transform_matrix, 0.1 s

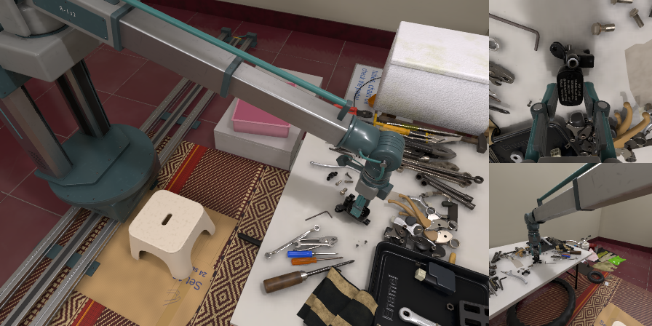R 1012 -23 57, 0 0 -100, 37 93 0, 35. Camera 915 -614 850, -25 59 -77, 92 38 -1
matrix: -0.931 0.366 -0.001 1.012 0.366 0.931 0.000 -0.023 0.001 -0.001 -1.000 0.057; gripper: 0.035

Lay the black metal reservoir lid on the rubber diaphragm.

matrix: -0.930 0.366 -0.004 1.012 0.366 0.930 0.006 -0.023 0.006 0.004 -1.000 0.057; gripper: 0.050
